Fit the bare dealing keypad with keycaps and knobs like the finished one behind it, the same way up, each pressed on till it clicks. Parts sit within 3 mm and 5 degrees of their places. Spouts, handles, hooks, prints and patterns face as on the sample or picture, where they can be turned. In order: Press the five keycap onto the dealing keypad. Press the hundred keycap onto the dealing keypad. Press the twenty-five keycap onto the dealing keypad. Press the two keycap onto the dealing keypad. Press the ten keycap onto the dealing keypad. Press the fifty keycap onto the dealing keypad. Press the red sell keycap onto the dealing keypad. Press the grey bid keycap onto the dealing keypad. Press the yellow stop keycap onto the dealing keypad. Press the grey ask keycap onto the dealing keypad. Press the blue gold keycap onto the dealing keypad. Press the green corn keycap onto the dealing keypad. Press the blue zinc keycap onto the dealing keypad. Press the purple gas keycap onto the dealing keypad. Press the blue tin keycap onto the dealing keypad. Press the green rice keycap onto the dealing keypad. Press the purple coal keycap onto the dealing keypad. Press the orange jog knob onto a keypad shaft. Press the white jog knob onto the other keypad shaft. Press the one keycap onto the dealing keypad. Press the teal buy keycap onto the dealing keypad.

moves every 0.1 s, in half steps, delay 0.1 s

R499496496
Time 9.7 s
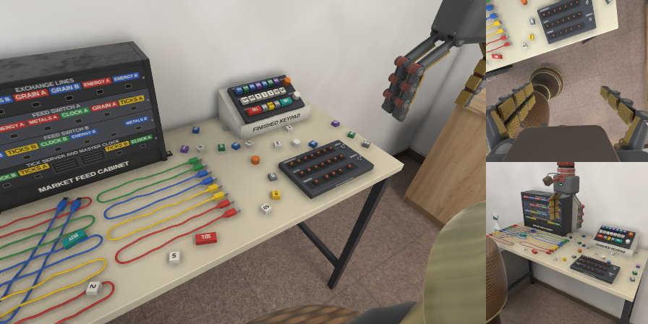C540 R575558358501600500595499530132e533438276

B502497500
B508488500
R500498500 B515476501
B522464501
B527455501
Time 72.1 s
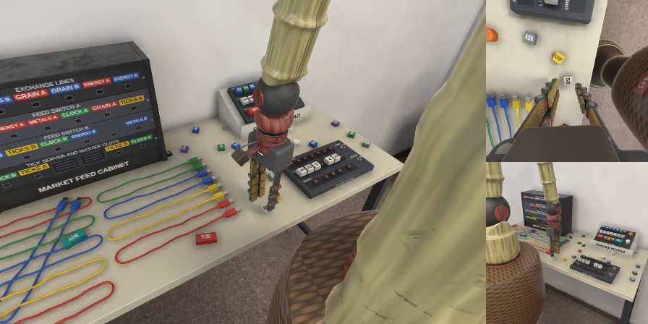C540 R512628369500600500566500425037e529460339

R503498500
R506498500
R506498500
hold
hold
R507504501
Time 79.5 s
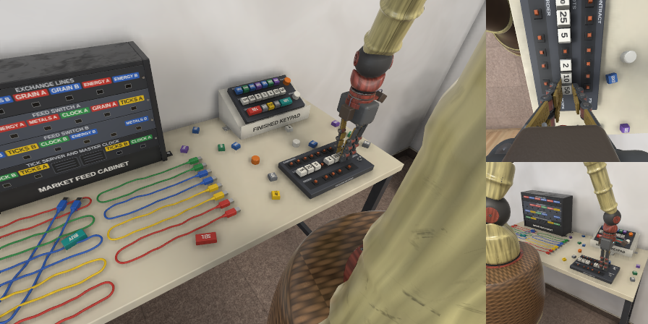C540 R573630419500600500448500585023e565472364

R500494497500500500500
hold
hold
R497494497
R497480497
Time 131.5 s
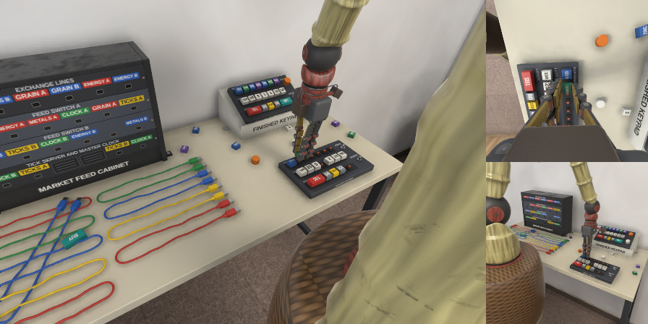C540 R540624412500600500447500585021e547466357

R500500497
R500506497
R500510497
R499512499
R500512500
R501512499
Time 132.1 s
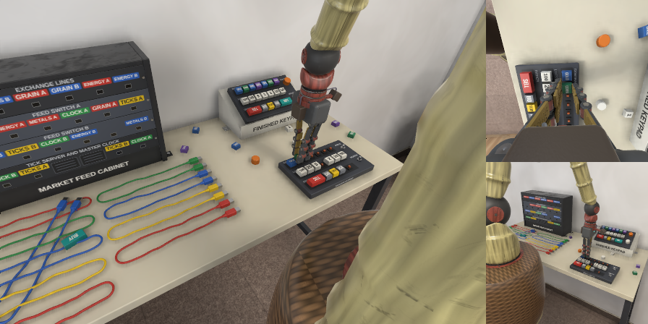C540 R539627412500600500447500585021e546468359

R503512497
R501514496
R501516496
R501522493
R501526493
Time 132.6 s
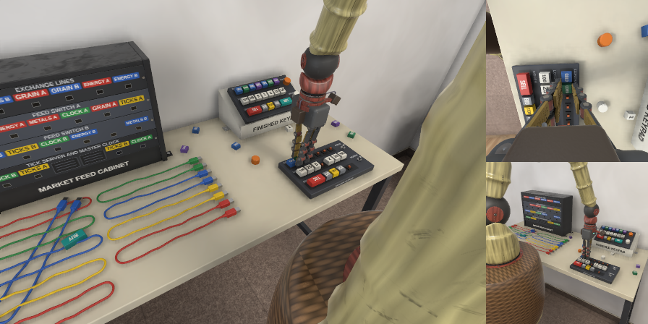C540 R539629412500600500447500585021e546469360

R503524492499502499500
hold
hold
R501512493499502501510
R501500496
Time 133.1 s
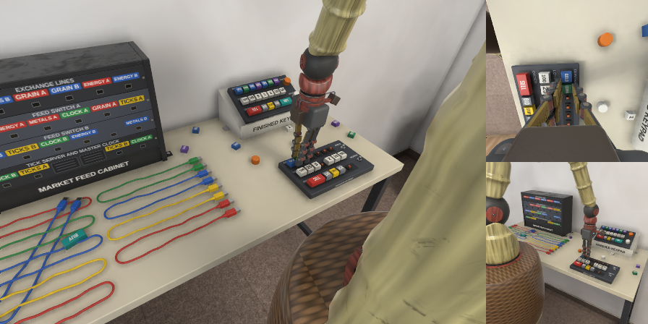C540 R539629412500600500447500585021e546470360

R501498496
R501498496500500500500
hold
hold
R501494499
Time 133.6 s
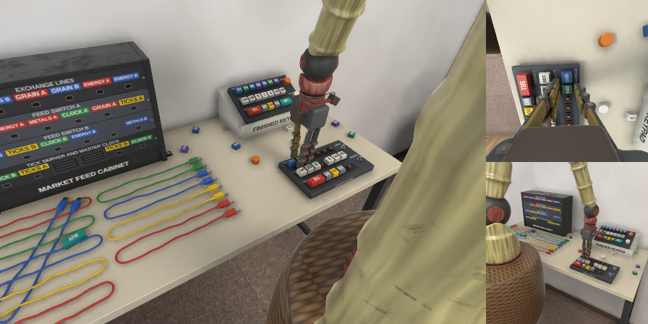C540 R539629412500600500447500585031e546469360

R501494499
R501484499
R497474500500500500505
R474464511500496500500
R449462522500490500500
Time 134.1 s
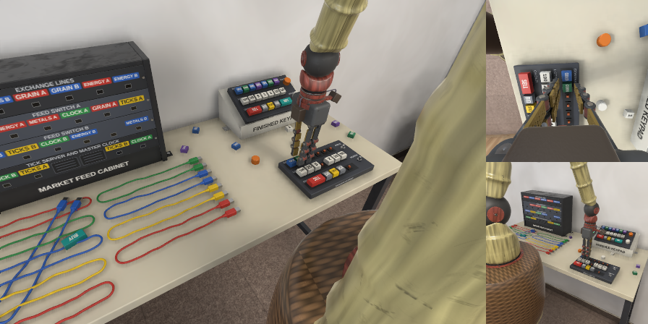C540 R539626412500600500448500585031e546467358

R423472536500486500500
R409484544500482500500
R402494546500482500500
R402498546500482503500
R405504546500482503500
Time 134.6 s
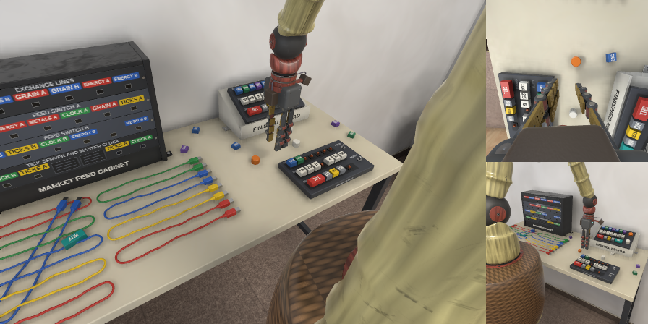C540 R519621422501600500437501578036e536469360

R408510546501482501500
R416518540501482501500
R429522533500486503500
R455522522500490503500
R480520508
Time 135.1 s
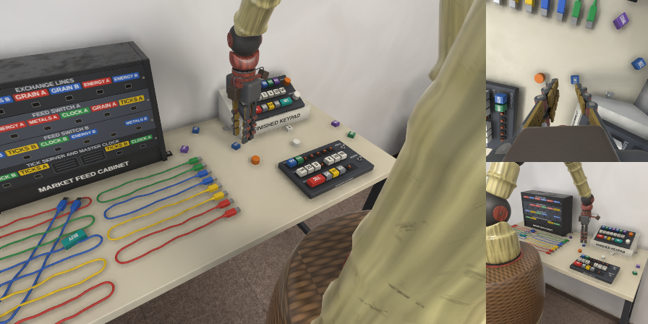C540 R495625434501600499426501567037e523479368

R496510501
hold
hold
R504498499
hold
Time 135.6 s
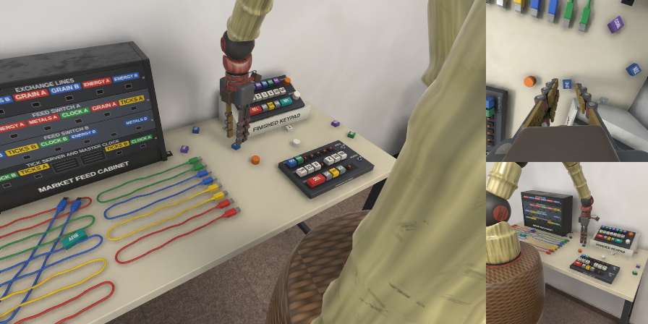C540 R492628435500600499424501565036e521482369

hold
hold
R504496499
hold
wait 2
R503508500
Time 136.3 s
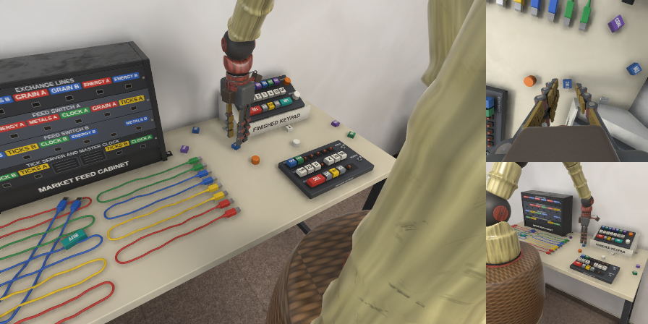C540 R492628435500600499424500565037e521482370

R503520500
R503526500
R501524501503502500483
R503520500
R503512497500500500479
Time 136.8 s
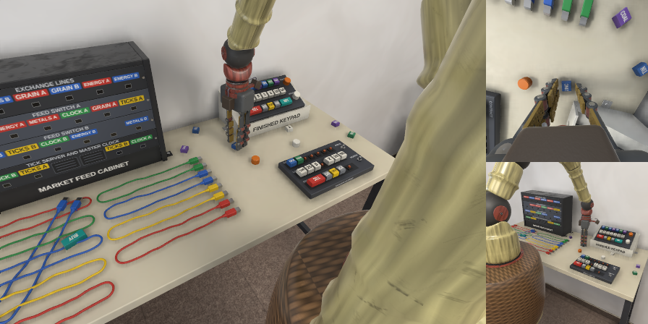C540 R492634436500600500425500566037e520485372

R503502497
R501498499
hold
hold
hold
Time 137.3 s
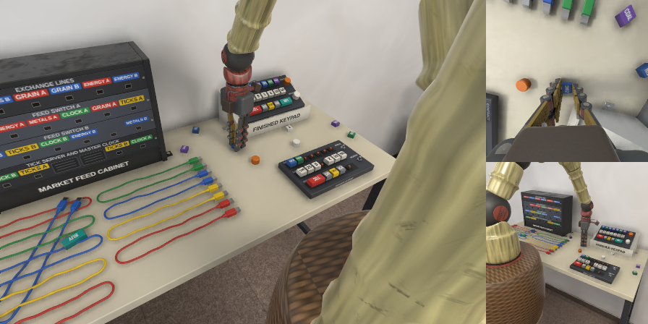C540 R492636436500600500425500566022e520487372

hold
hold
R503494497
R503482497
R503468497501504501500
R511456489500522500500
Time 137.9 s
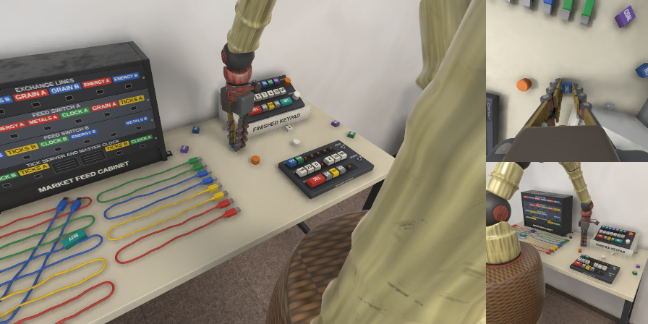C540 R492635436500600500425500566022e520486372

R523452478500544500500
R529458472500560500500
R534468469499568499500
R536478471497572500500
R534482472499572501500
